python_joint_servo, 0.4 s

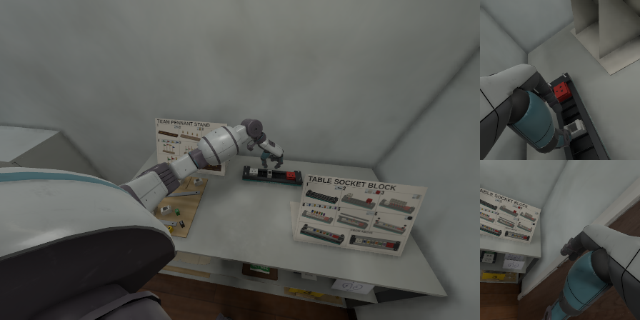R joints -56 51 129 138 117 -101 15, 151 -499 588, 0 0 -100, 100 0 0, 119, tips 21 -14 152, 30 130 154, 6 130 154. L joints 46 39 -31 88 73 -71 -41, 716 245 103, 2 -2 -100, -48 88 -2, 20, tips 21 -30 153, 22 -86 155, 9 -55 89. Torso joints 548. Base. Head 34 44. Camera 123 46 731, 59 40 -70, 56 -83 0
right.servo_j([-0.982, 0.893, 2.257, 2.413, 2.044, -1.758, 0.265])
right.gripper.move(0.119)
right.move_thumb(0.021, -0.014, 0.152)
right.move_index(0.030, 0.130, 0.154)
right.move_middle(0.006, 0.130, 0.154)
left.servo_j([0.795, 0.686, -0.533, 1.536, 1.269, -1.240, -0.719])
left.gripper.move(0.020)
left.move_thumb(0.021, -0.030, 0.153)
left.move_index(0.022, -0.086, 0.155)
left.move_middle(0.009, -0.055, 0.089)
torso.move(0.548)
base.move(0.000, 0.000, 0.000)
head.move(0.598, 0.772)

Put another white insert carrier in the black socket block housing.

right.servo_j([-0.982, 0.893, 2.259, 2.413, 2.045, -1.758, 0.265])
right.move_middle(0.006, 0.130, 0.155)
left.servo_j([0.783, 0.697, -0.527, 1.549, 1.273, -1.238, -0.715])
left.gripper.move(0.024)
left.move_thumb(0.021, -0.026, 0.153)
left.move_index(0.022, -0.090, 0.155)
left.move_middle(0.009, -0.055, 0.093)
